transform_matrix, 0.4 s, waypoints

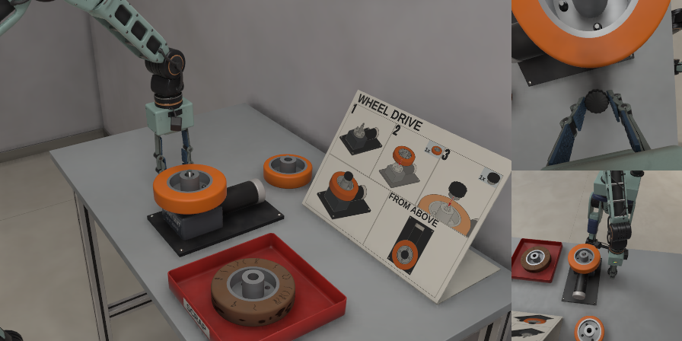R 569 130 63, 1 0 -100, -99 -15 -1, 48. Base. Camera 236 -1091 779, 36 79 -49, 91 -41 0
matrix: 0.155 -0.988 0.015 0.569 -0.988 -0.155 0.000 0.130 0.002 -0.015 -1.000 0.063; gripper: 0.048
base: 0.000 0.000 0.000

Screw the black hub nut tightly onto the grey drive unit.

matrix: 0.606 -0.795 0.012 0.568 -0.795 -0.606 -0.002 0.124 0.009 -0.008 -1.000 0.176; gripper: 0.038
